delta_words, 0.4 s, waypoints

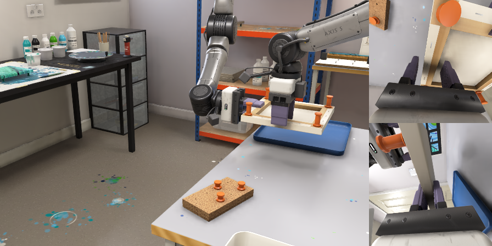R 209 329 1030, 88 0 -47, -1 100 0, 16. L 247 311 910, 0 100 -1, 47 0 88, 50. Base. Camera 462, 0 34 94, 100 0 0

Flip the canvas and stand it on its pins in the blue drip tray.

R right 22 up 16 away 37 tipaway 7 tipright 4 close 7 L up 50 B500500500
